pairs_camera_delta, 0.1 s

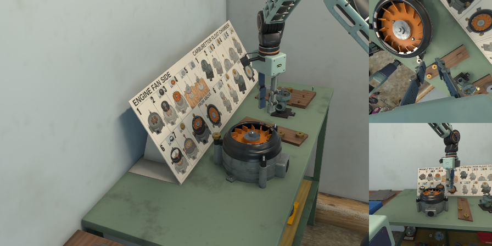R 274 -62 1363, 6 87 49, -53 -39 75, 33. Base. Camera 807, -6 -87 -50

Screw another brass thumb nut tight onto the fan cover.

position x=+40 y=+7 z=+28 rotation rx=-0.2 ry=-7.4 rz=-4.6 | base forward=+0 left=+0 turn_left=+0.0
